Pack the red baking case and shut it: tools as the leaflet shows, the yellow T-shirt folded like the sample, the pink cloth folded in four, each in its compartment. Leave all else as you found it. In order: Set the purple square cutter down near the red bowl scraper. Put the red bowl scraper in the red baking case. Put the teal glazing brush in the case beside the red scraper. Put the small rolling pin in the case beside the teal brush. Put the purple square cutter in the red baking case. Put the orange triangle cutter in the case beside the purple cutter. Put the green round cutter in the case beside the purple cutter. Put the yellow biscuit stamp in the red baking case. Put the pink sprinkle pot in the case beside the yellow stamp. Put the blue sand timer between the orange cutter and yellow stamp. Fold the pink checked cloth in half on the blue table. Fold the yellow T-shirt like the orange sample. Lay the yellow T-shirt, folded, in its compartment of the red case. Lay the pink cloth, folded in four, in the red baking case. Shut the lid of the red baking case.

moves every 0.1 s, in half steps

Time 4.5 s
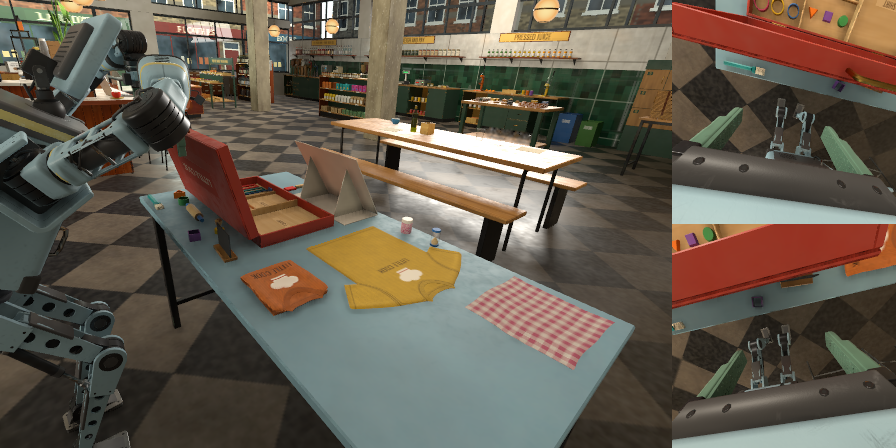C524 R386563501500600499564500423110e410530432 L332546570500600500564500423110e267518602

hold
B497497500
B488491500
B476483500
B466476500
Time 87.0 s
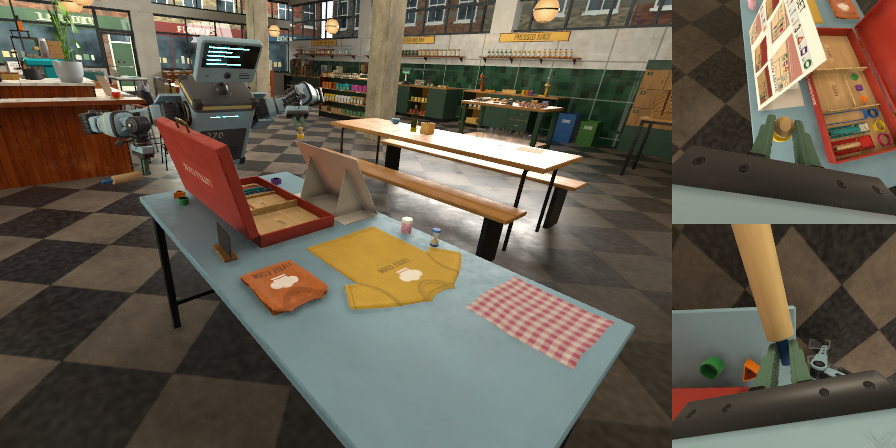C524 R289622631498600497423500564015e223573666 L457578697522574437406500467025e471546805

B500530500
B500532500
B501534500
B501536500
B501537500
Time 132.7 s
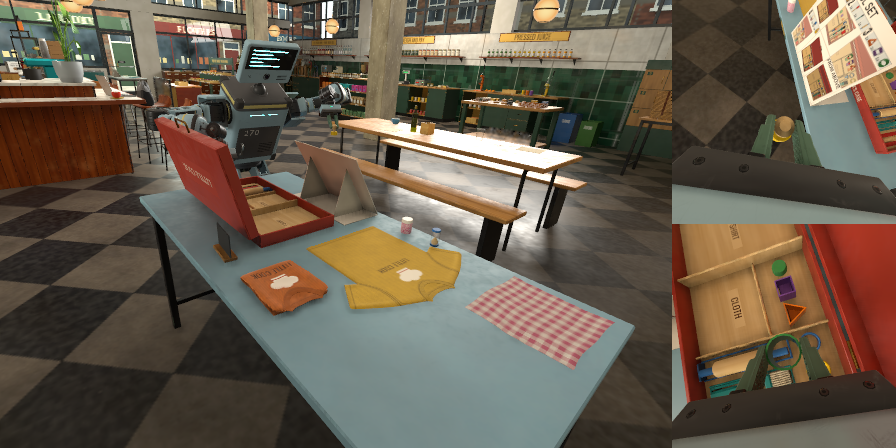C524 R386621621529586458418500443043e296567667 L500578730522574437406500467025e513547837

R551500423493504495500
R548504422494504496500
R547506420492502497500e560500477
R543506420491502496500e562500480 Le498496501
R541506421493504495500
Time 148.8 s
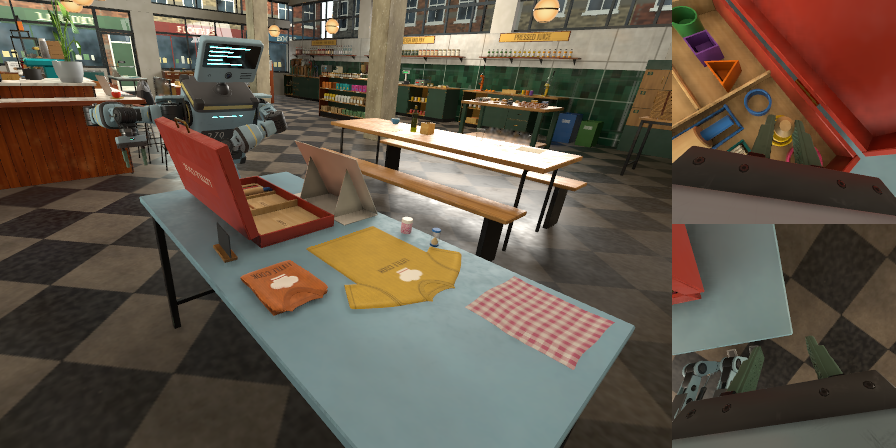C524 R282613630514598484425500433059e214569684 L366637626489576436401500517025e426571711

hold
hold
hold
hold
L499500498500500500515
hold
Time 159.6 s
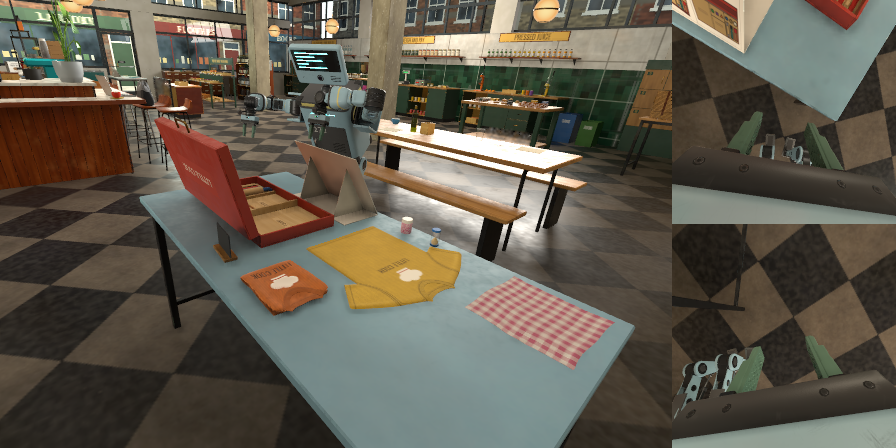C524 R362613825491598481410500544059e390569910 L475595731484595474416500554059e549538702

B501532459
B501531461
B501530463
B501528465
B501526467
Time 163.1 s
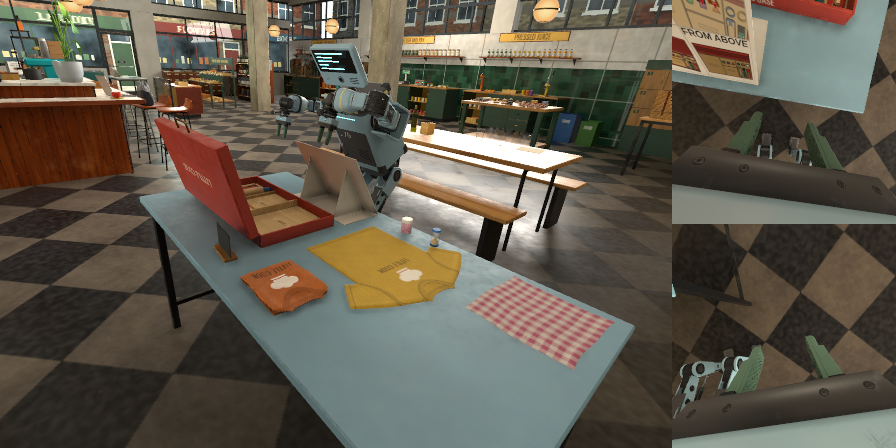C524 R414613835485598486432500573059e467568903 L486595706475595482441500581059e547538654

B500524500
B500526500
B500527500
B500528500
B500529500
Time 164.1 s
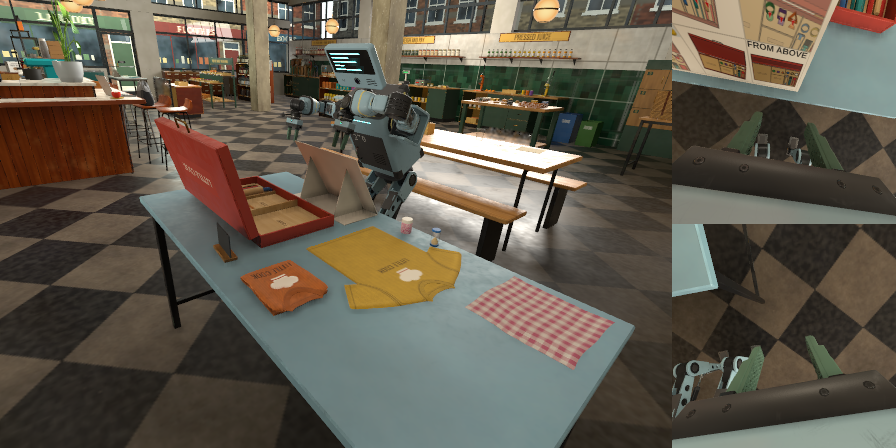C524 R435613809485598486432500573059e488568879 L508595681475595482441500581059e568538630

B500535500
B500536500
B500536500
B500537501
B500538501
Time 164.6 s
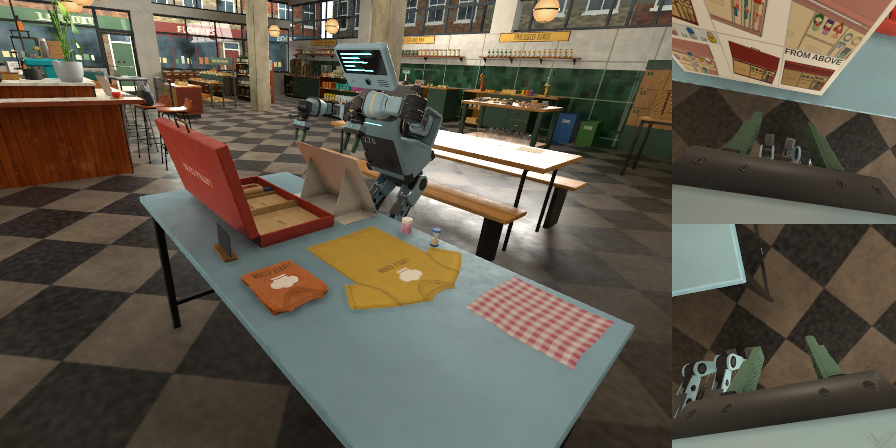C524 R448613794485598486432500573059e501568864 L521595666475595481441500581059e581538615

B500538500
B500539500
B500539500
B500539500
B500540500
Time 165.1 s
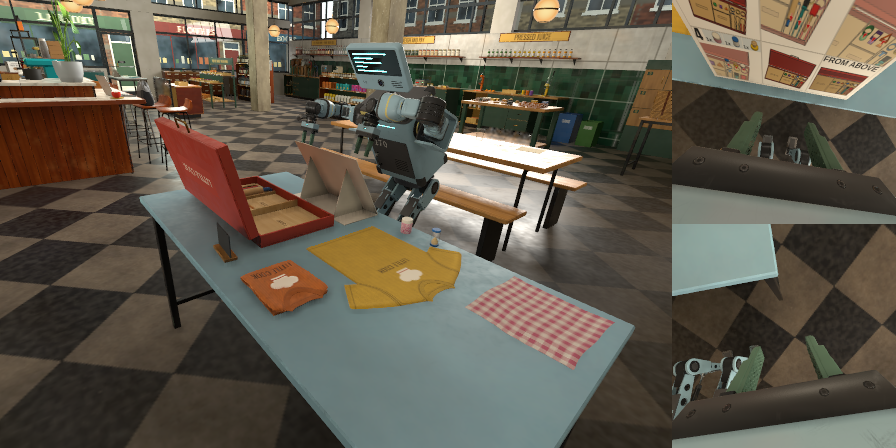C524 R462613778485598486431500573059e514568847 L535595649475595482441500581059e595538598

B500541500
B500541500
B500540500
B500540500
B500541500
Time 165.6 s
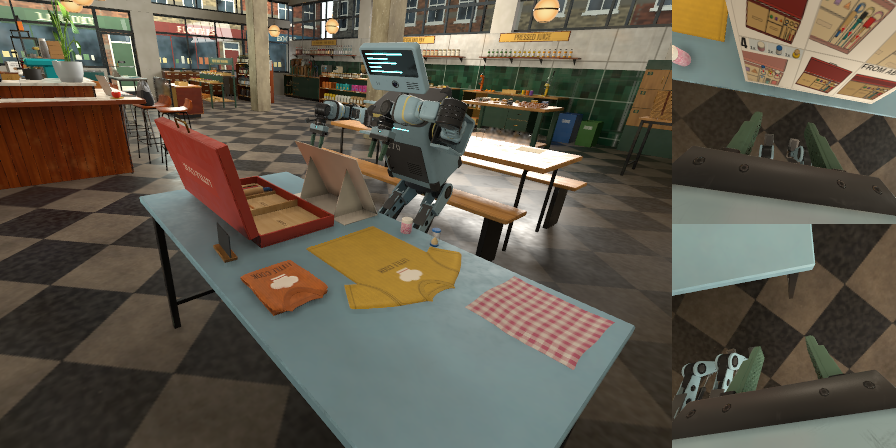C524 R476613761485598486431500573059e529568830 L549595632475595482441500581059e609538581

B500541500
B500540500
B500540500
B500540500
B500540500
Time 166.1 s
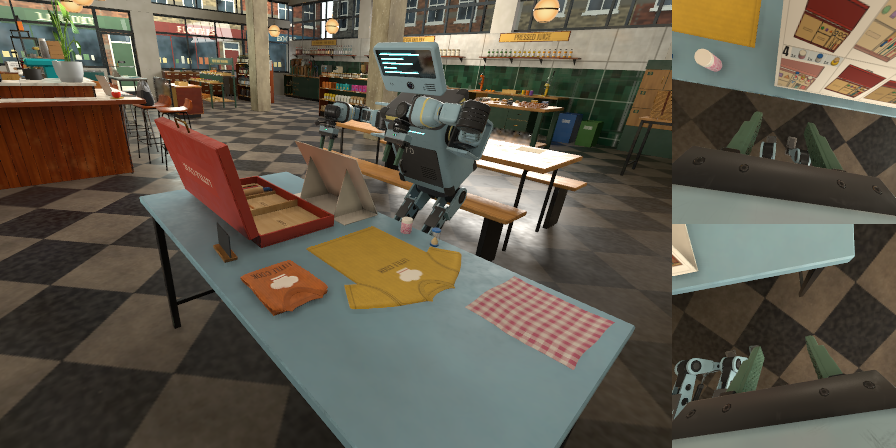C524 R490613745485598486431500573059e544568813 L562595617475595481441500581059e624538564

B500540500
B500539501
B500538501
B500538500
B500538500
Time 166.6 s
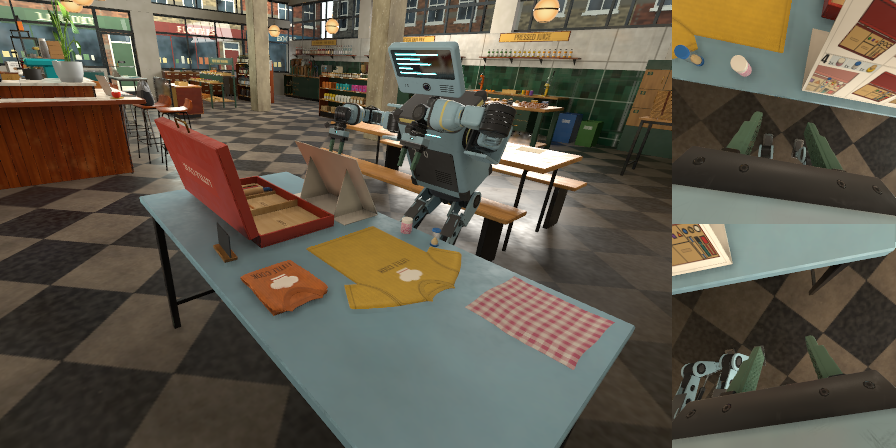C524 R505613727485598486431500573059e557568797 L578595599475595481441500580059e638538548

B500537500
B500536500
B500535500
B500535500
B500534500
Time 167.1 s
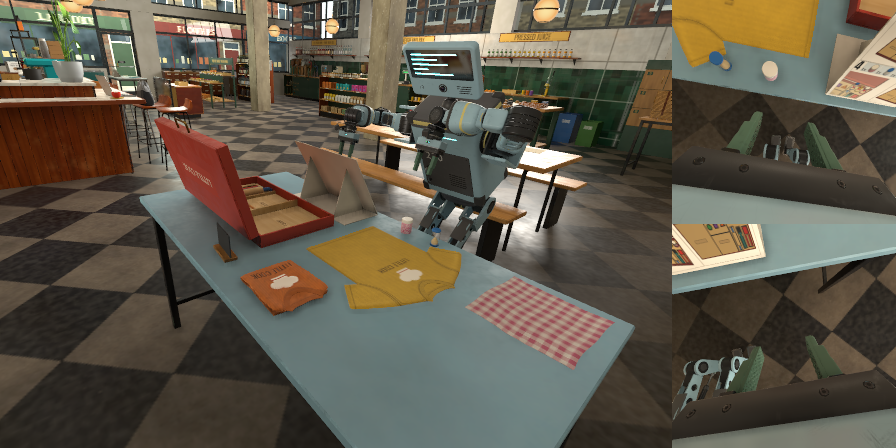C524 R518613712485598486431500573059e570568781 L591595584475595481441500580059e651538533

B500533500
B500532500
B500531500
B500530500
B500529500
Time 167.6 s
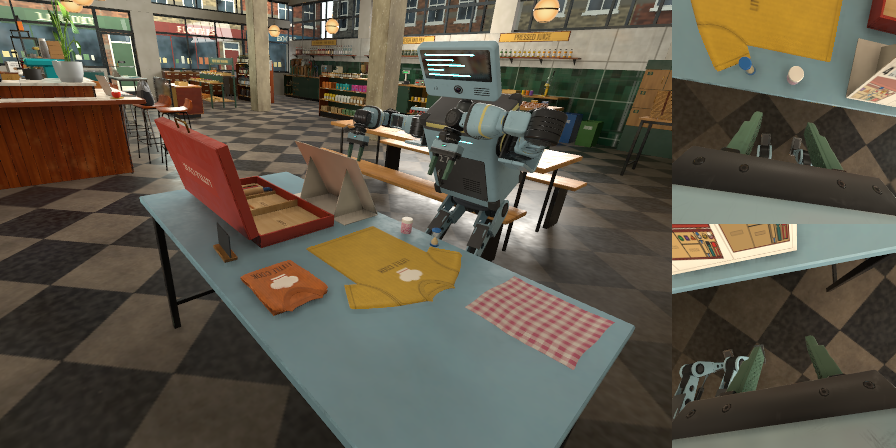C524 R529613698485598486431500573059e582568768 L602595570475595481441500580059e662538519

B500528500
B500527500
B500525500
B500524500
B500523500
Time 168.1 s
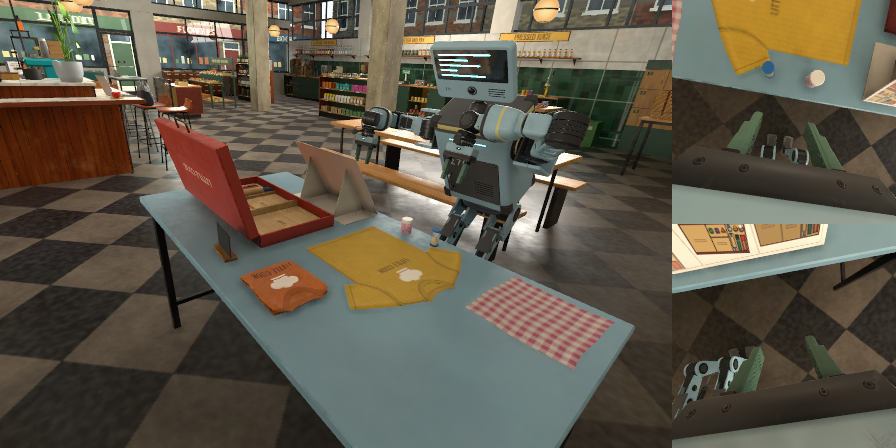C524 R539613687485598486431500573059e591568757 L612595559475595482441500580059e672538508

B500522500
B500520500
B500519500
B500517500
B500516500
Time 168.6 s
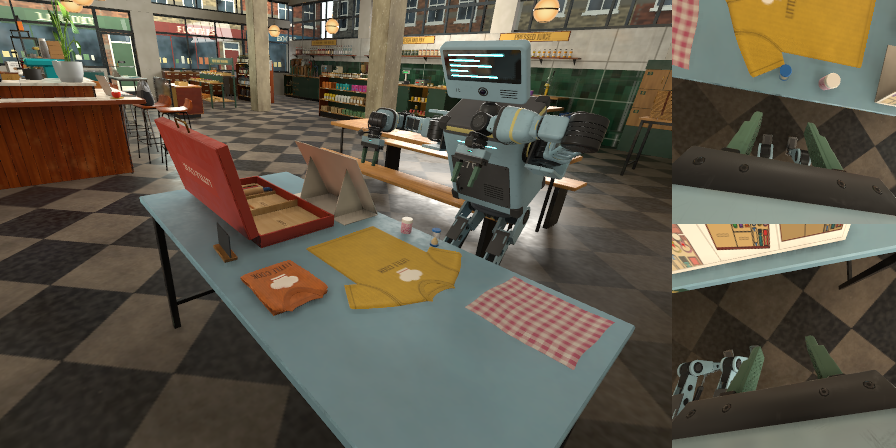C524 R546613679485598486431500573059e598568749 L619595551475595482441500580059e679538500

B500515500
B500513500
B500511501
B500510501
B500509500
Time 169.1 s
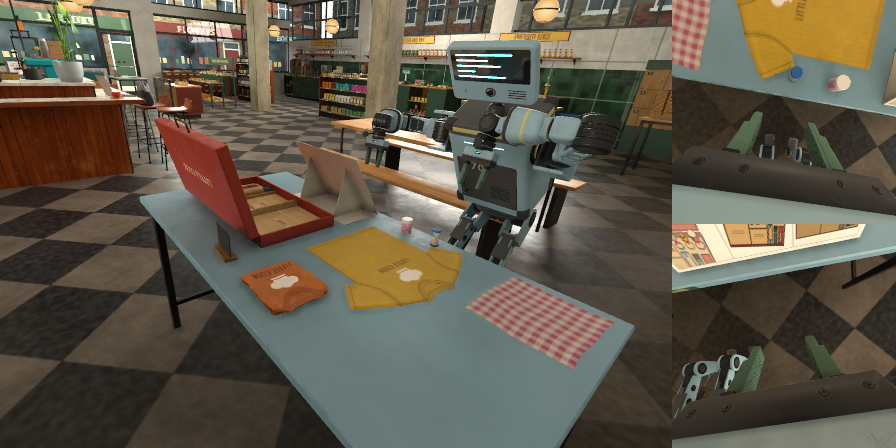C524 R550613674485598486431500573059e603568743 L623595546475595481440500580059e684538495

B500507499
B500505500
B500504500
hold
hold
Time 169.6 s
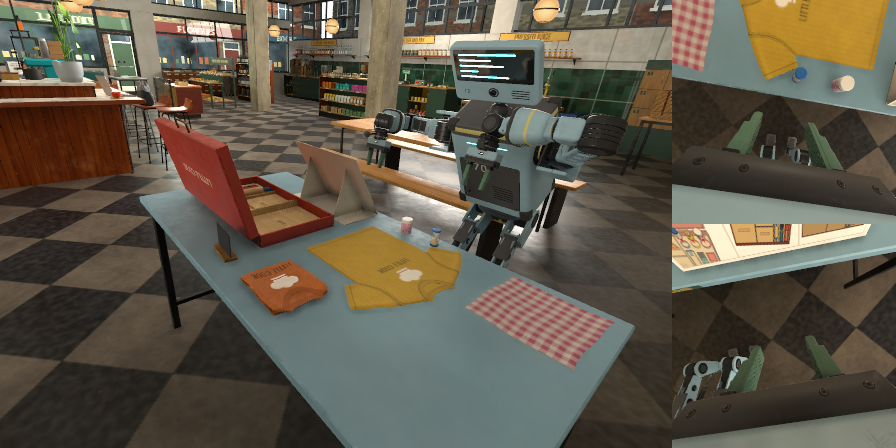C524 R552613672485598486431500573059e604568741 L625595544475595482441500580059e685538493

hold
R498502496
R494506479 L496506497498502501500
R488510459500498500503 L492512497499504503500
R484514437500496500500 L487518496498504505500
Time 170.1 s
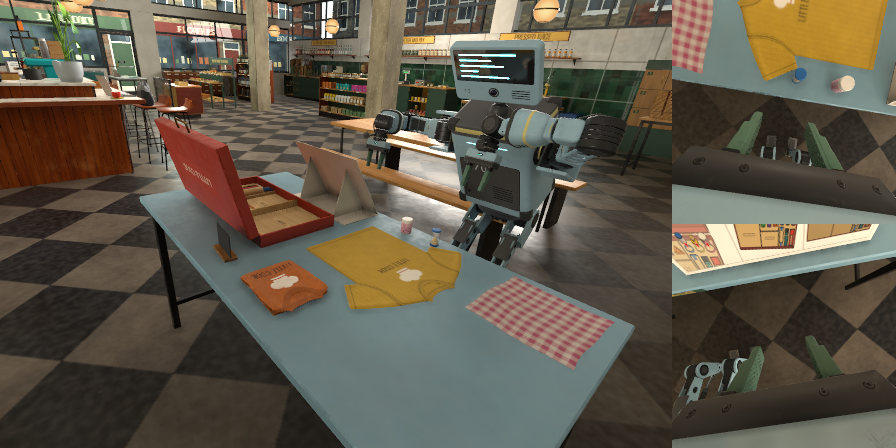C524 R551614667485598486431500572060e599568740 L624597543474595481442500581059e685539493

R482518420498494501500 L486522494496506506500
R486520413498494501500 L485524492498508505500
R492518412498496501500 L485526492498508505500
R498516416500496500500 L483524493496506506500
R504514419498494501500 L484524495496506506500
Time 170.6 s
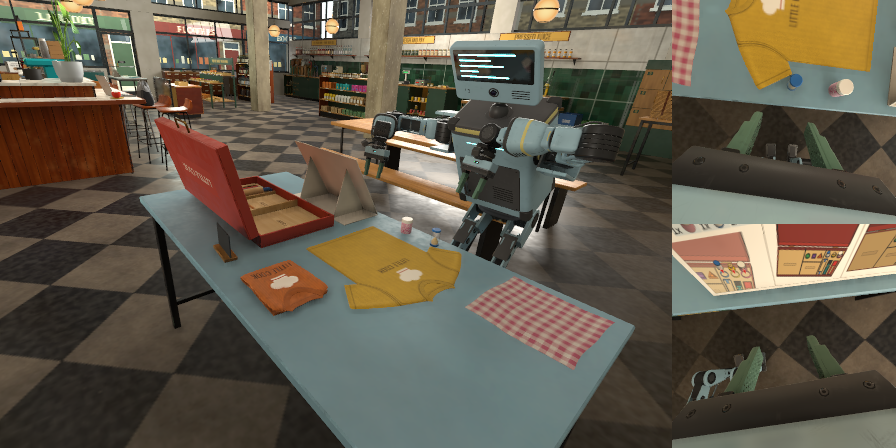C524 R547618646485598484428500569062e577566726 L620602542469593481447499585059e684544491

R510512421496494502500 L484524495496506506500
R517510422496494502500 L486524494496508506500
R524508423496492502500 L486524494498508505500
R529508425496490504500e454498440 L483524493498506505497
R533506423494490505500e458496438 L484524495496506506497
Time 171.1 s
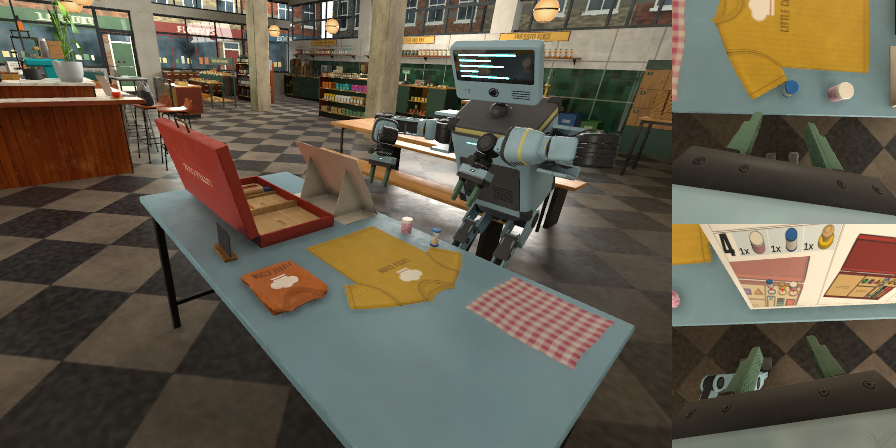C524 R552622623484597481423500564062e563566710 L615610540462590481453499588057e683549490

R537506421493490504500e459496431 L486524494496508506500
R541506421495490503500e460502429 L486524494496508506500
R542504419494490505500e462504420 L484524495496506506500
R543506420494490505500 L484524495496506506500
R541506421493490504500 L483522493498508505500
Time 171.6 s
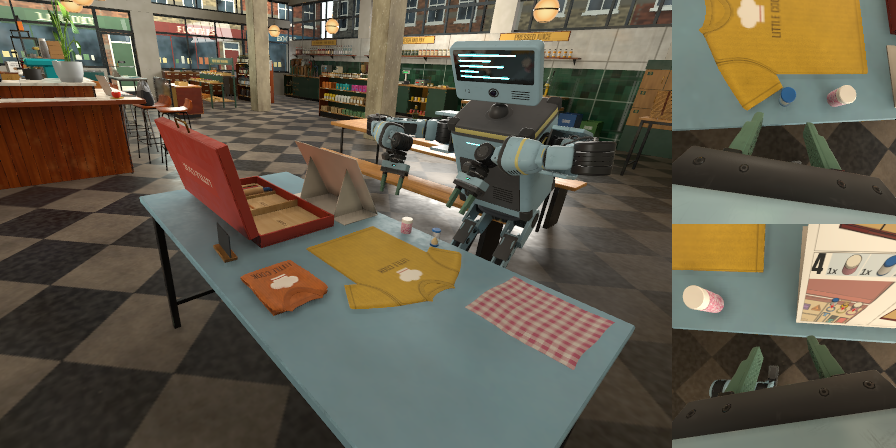C524 R563623601482595474417500556062e552566689 L611616538455587480459500591056e682554490

R538508420493490504500 L485524492498508505500
R536508419491490504500 L485524492496506506500
R536508419489488505500e489508420 L484524495496506506500
R535510422489488505500e494508422 L485522496496508506500
R534510420489490505500e497510423 L487524496496508506500
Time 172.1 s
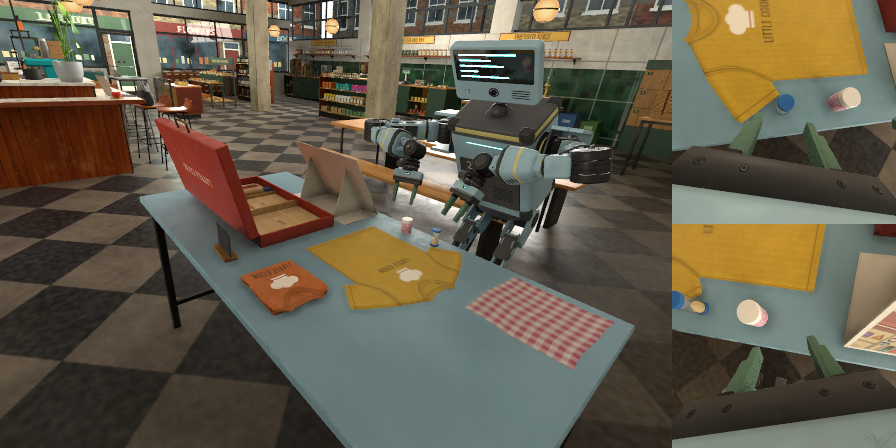C524 R573626579481591464412500548062e548569666 L607623537449584481465500594056e682558489

R531510424489490505500 L486524494498506505500
R526508440491492504500 L488518495498504505500
R520506459495494503500 L492510497497504504500
R510502479 L496506500
hold
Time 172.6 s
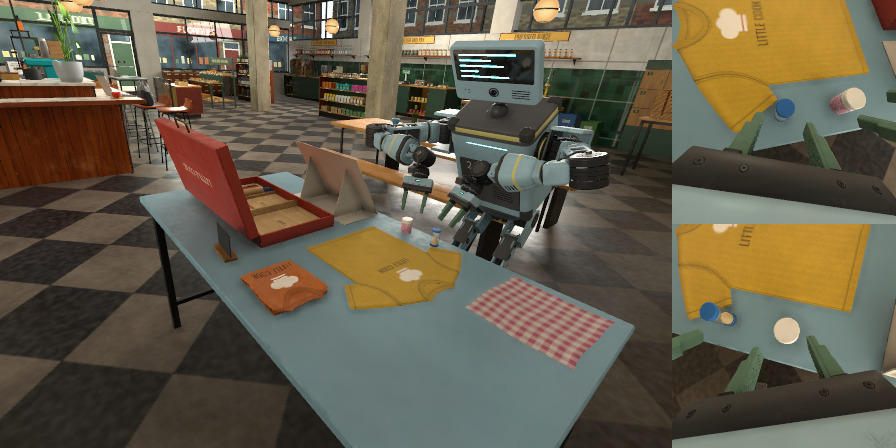C524 R579628565480589458409500542062e549572652 L604627536446582482469501595056e682562489

L500500500
hold
R498502501 L500500500501500502497
R494506496 L495506498
R489512492498500501497 L490512498
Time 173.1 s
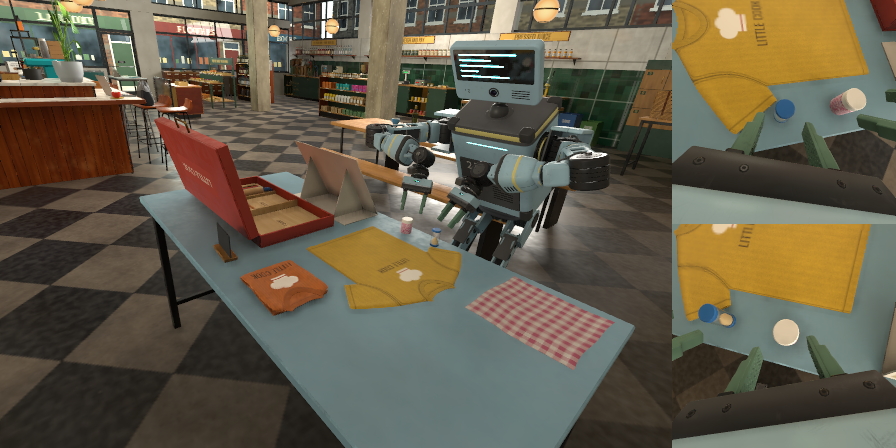C524 R578628564480588458409500542062e548573652 L603628536445582482469500595053e682563489

R487520487 L485520496
R483526484 L479524495502500499497
R485528483 L479526495e488508504
R488528486500500500497 L482528496500500500497
R491528487e504512489 L482528496
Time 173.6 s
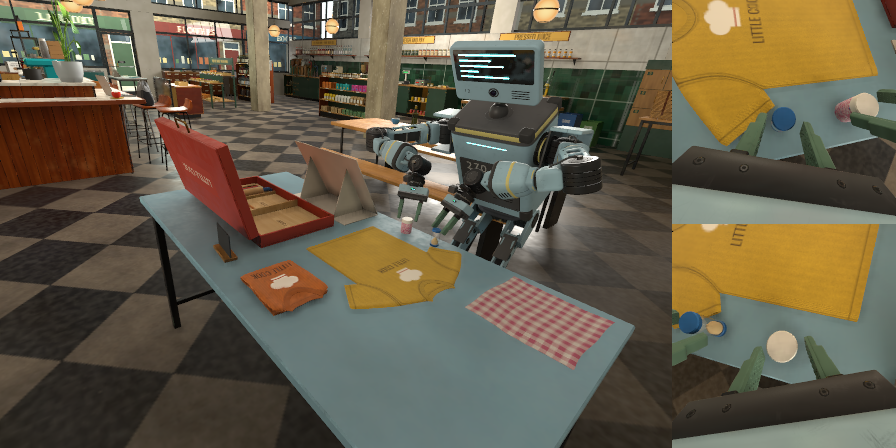C524 R574635560480588457409500542056e549577650 L599634534445582483469500595047e679566490

R493530486e502506490 L481526494
R496526488e504510489 L486520494
R498518492 L492516497
R500508496 L496508500
hold
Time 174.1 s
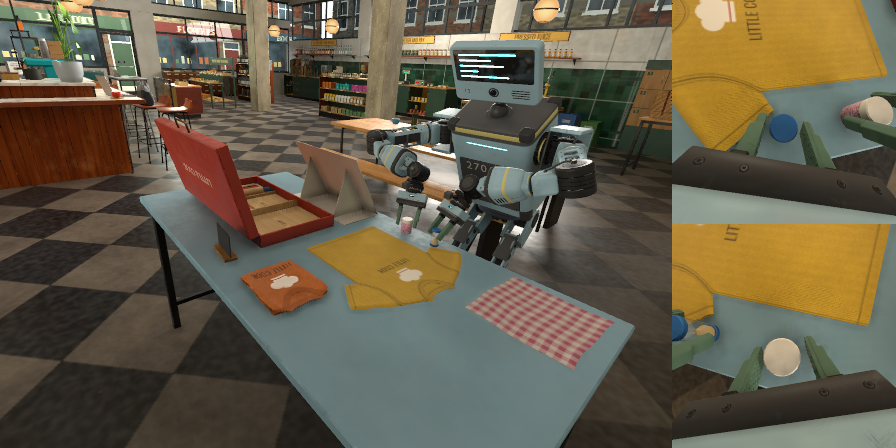C524 R573641558480588457409500542056e550579648 L595639533445582483469500595047e677569491

hold
R500500500500500500494 L500498500500500500494
hold
R500500500500500500494 L500500500500500500494
R500498500500500500494
L500500500500500500494
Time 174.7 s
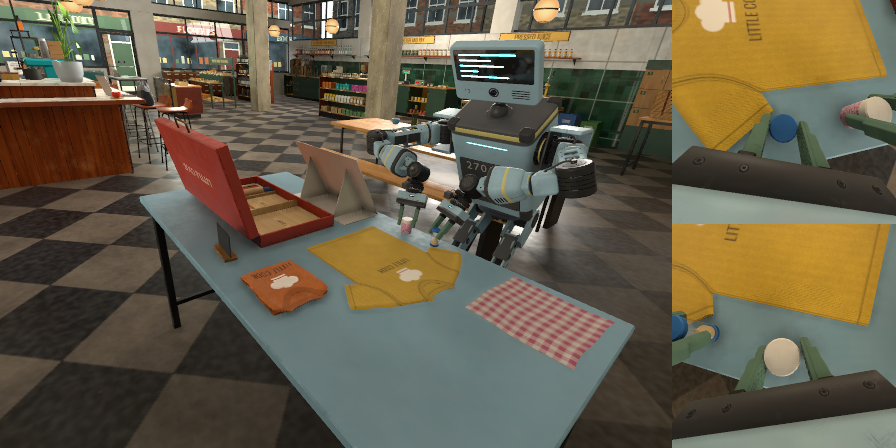C524 R573641558480588457409500542044e550579648 L595639533445582483469500595038e677569491

R500500500500500500494
L500500500500500500494
R500500500500500500494
hold
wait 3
R500480500 L502484499
